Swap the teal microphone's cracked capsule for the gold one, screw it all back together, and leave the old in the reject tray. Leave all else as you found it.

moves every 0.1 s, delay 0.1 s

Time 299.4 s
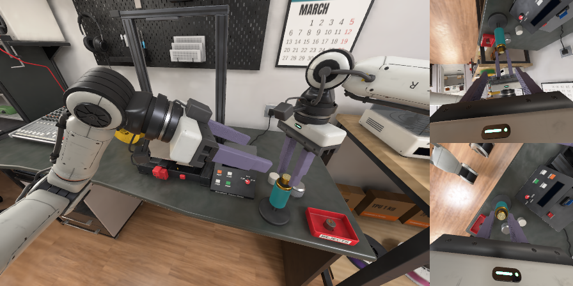C533 R550576320500600500475500597038e602517266 L522547310585548520477500597080e413569304

R509474529500495500507
R514493543500492500500
R515517547500490500506
R513536541501489500500
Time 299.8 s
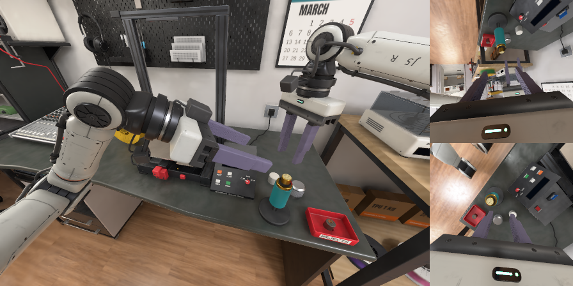C533 R554567332499600499468500595048e595515271 L522547310585548521477500597080e413569304

R511547533501488499504
R509553527501489499500
R507555522501490500504
R506553518502491500500
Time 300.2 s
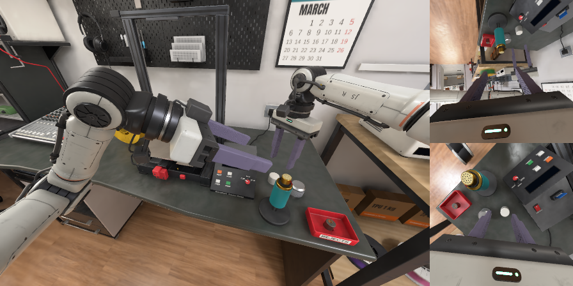C533 R558585347499600499453501588058e587525278 L522547310585548521477500597080e413569304

R504543513502494499500
R502530507501497499500
R501517502
R500507501
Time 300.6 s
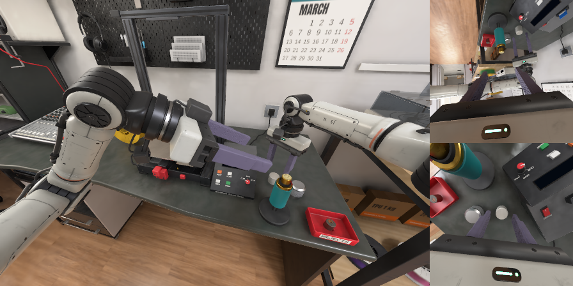C533 R560605352500600499444500583062e584535281 L522547310585548520477500597080e413569304

hold
R500500500
hold
R500505500500500500495
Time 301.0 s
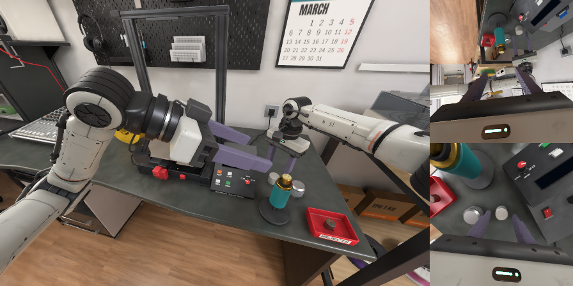C533 R560606353500600500444500583062e584536281 L522547310585548520477500597080e413569304

R499514500
R499520500500500500492
R500518500
R500512500
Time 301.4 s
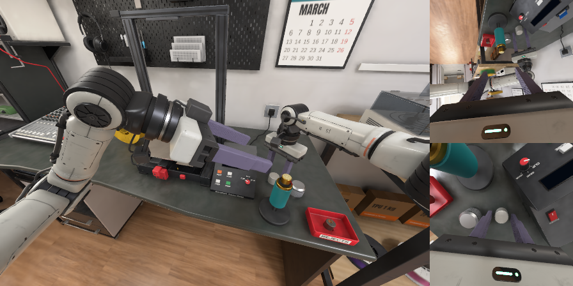C533 R560612352500600500444500583054e584539281 L522547310585548520477500597080e413569304

hold
hold
R500499500500500500480
hold
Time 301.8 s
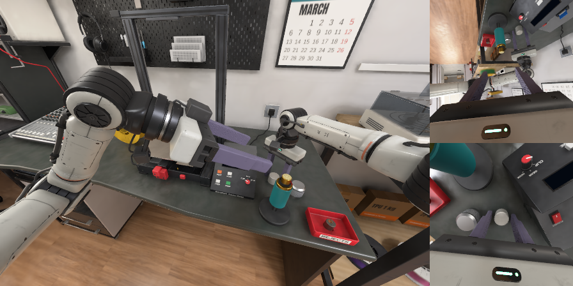C533 R560614353500600500444500583044e584540281 L522547310585548520477500597080e413569304

hold
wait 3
R499484498500499500500
R498467495500497500500e506479496
R496453486500493500500
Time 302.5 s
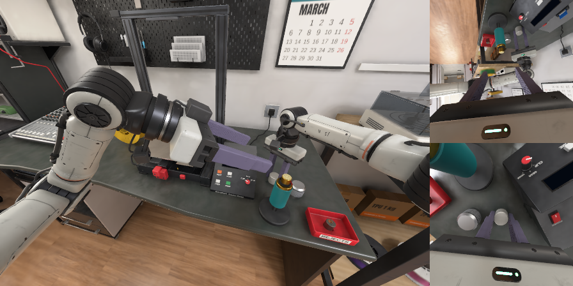C533 R560613352500600500444500583039e584539281 L522547310585548520477500597080e413569304

R494447477499488500500
R492444473499485500500
R491444472499485501500
R491445470499484500500
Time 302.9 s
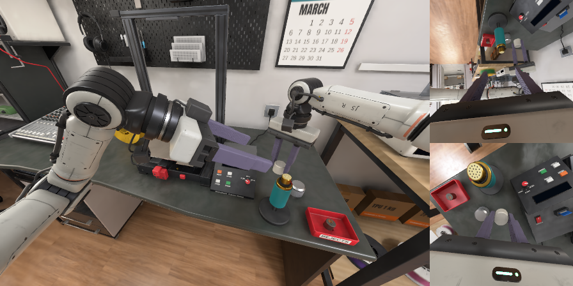C533 R557589344500600501431500573039e591526276 L522547310585548520477500597080e413569304

R489449466499482500500
R487465459499484500500
R487484456499487500500
R491503468498492500500e514498489
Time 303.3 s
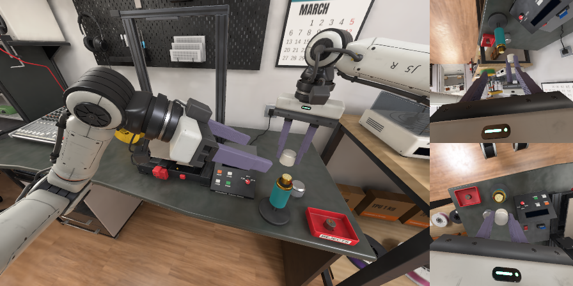C533 R552568329500600501416499554039e597516270 L522547310585548520477500597080e413569304

R495513484498496501500
R497511494
R500504499
R500500500
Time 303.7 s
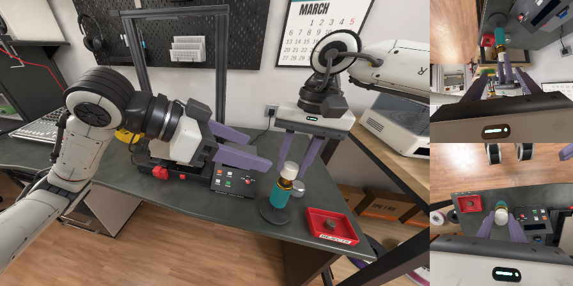C533 R550571320499600500412500547039e602516267 L522547310585548520477500597080e413569304

hold
hold
R500502500
R500505500
R500511500
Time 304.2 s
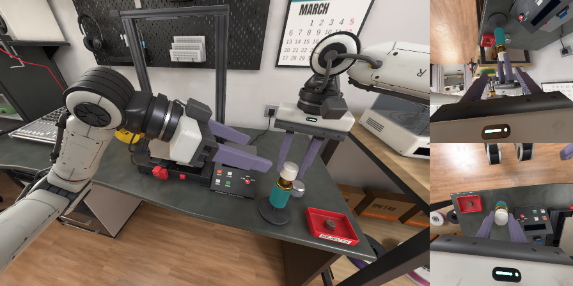C533 R550571320499600500412500547039e602516267 L522547310585548520477500597080e413569304

R500516500
R500516500
R500512500
R500506500
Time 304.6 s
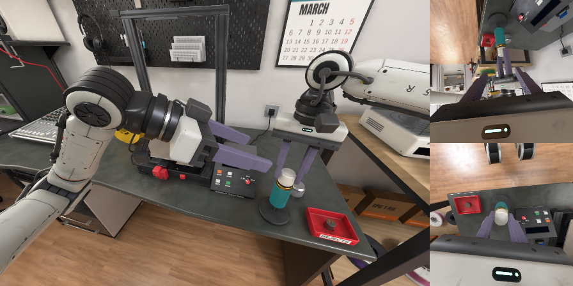C533 R550577320499600500411500547039e603519267 L522547310585548520477500597080e413569304

hold
hold
R500501500500500500516
hold
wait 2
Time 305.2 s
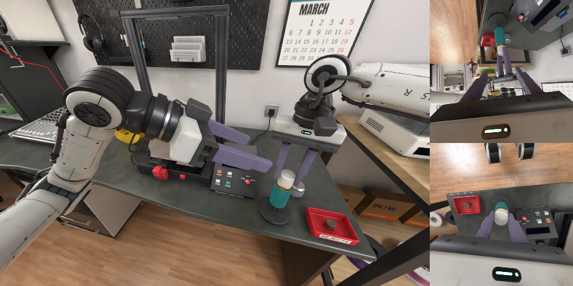C533 R550578320500600500412500547039e603520267 L522547310585548520477500597080e413569304

hold
hold
R500493501
R500481501
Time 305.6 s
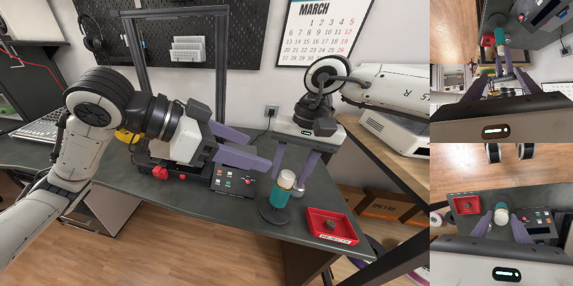C533 R550578320500600500411500547055e603520267 L522547310585548520477500597080e413569304

R504470503500500500503
R512465508500498500500
R523474515500495500509
R534493522500493499500
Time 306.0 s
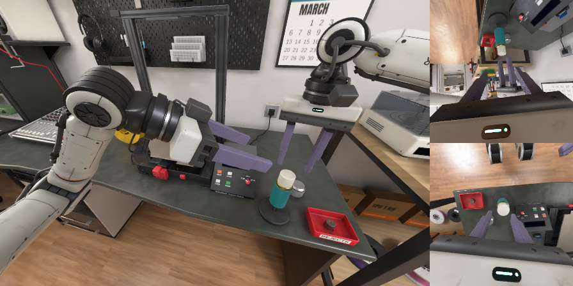C533 R553565322499600500410499544055e601516267 L522547310585548520477500597080e413569304

R536515524500491499509
R531532521500490500500
R525543517501490500503e509519500
R520547513501490500500
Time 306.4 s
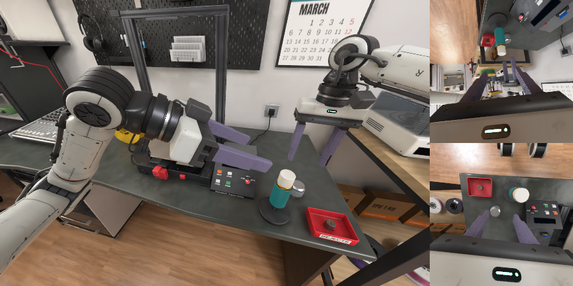C533 R566571331499600499406500533069e603520267 L522547310585548520477500597080e413569304

R516548510501491499504
R514548509501492499500
R510541507501494500500
R506530504
